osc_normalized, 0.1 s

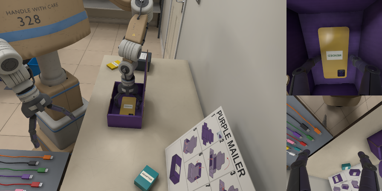R 359 -189 129, 34 13 -93, 0 99 14, 126, tips 0 -74 146, 0 74 147. L 381 158 18, 1 -1 -100, 78 63 0, 76, tips 0 49 146, 0 -43 146. Base. Camera 861 -342 702, -46 59 -66, 75 65 6

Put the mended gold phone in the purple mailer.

[0.000, 0.000, 0.000, 0.000, 0.000, 0.000, -1.00, 0.000, 0.000, 0.000, 0.000, 0.000, 0.000, 0.000, 0.000, 0.000, 0.000, 0.000, 0.000, -0.41, 0.000, -0.008, 0.001, 0.000, -0.014, -0.004, 0.000, 0.000, 0.000]
